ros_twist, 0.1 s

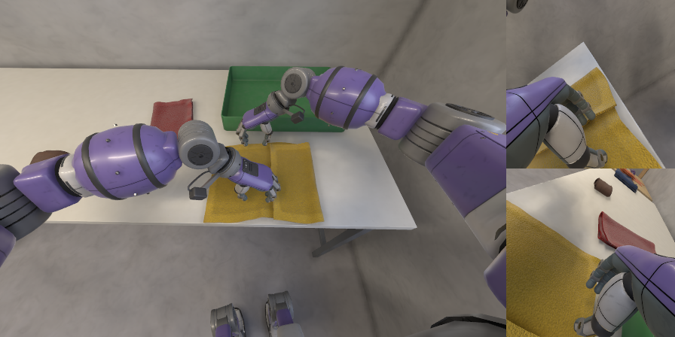R 552 -104 48, -1 -1 -100, 27 96 -1, 46, tips 15 16 124, 21 78 125, 4 77 125, -13 78 122. L 358 -65 50, 0 -1 -100, 20 98 -1, 47, tips 15 -16 124, 21 -78 125, 4 -78 125, -13 -78 121. Base. Head -12 56. Camera 161 -15 486, 55 -12 -83, -21 -98 0

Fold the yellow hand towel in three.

right_twist: {linear: {x: 0.024, y: 0.138, z: 0.046}, angular: {x: -0.09, y: 0.03, z: 0.00}}
right_gripper: {position: 0.047}
right_thumb: {thumb_x: 0.000, thumb_y: 0.000, thumb_z: 0.000}
right_index: {index_x: 0.000, index_y: 0.000, index_z: 0.000}
right_middle: {middle_x: 0.000, middle_y: 0.000, middle_z: 0.000}
right_ring: {ring_x: 0.000, ring_y: 0.000, ring_z: 0.000}
left_twist: {linear: {x: 0.006, y: 0.159, z: 0.054}, angular: {x: -0.06, y: 0.08, z: 0.00}}
left_gripper: {position: 0.047}
left_thumb: {thumb_x: 0.000, thumb_y: 0.000, thumb_z: 0.000}
left_index: {index_x: 0.000, index_y: 0.000, index_z: 0.000}
left_middle: {middle_x: 0.000, middle_y: 0.000, middle_z: 0.000}
left_ring: {ring_x: 0.000, ring_y: 0.000, ring_z: 0.000}
cmd_vel: {linear: {x: 0.000, y: 0.000}, angular: {z: 0.00}}
head: {pan: 0.00, tilt: 0.00}
